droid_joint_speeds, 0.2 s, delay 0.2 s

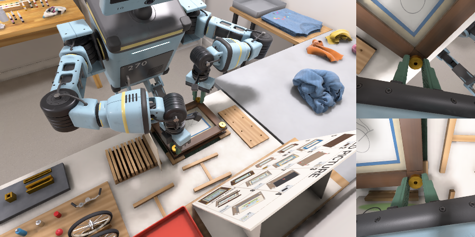R joints 124 26 -94 94 92 -87 -30, 529 -99 57, 0 0 -100, 99 15 0, 26. L joints 112 37 -81 133 87 -98 32, 359 121 58, 0 0 -100, -89 -46 0, 26. Torso joints 342. Base. Camera 903 -303 706, -57 33 -75, 52 86 -1

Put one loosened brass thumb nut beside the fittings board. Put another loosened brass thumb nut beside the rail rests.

[0.00, 0.01, -0.03, 0.00, 0.03, 0.05, -2.11, 0.84, -0.06, -0.03, 0.04, -0.02, -0.02, -0.07, 2.11, 0.84, 0.006, 0.000, 0.000, 0.00]
